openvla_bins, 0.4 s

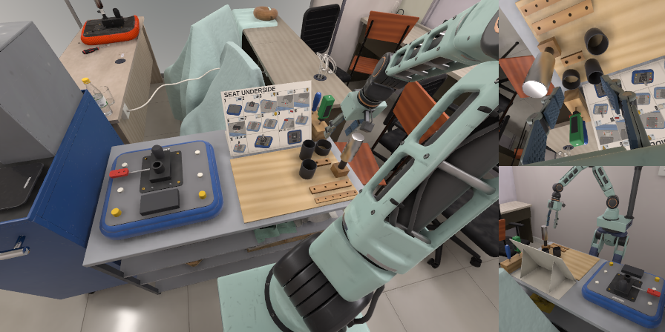R 319 -122 745, -5 35 94, -99 11 -9, 69. Base. Camera 770, 0 -62 -78

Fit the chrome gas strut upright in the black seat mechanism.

185 123 128 127 147 151 127 128 128 128
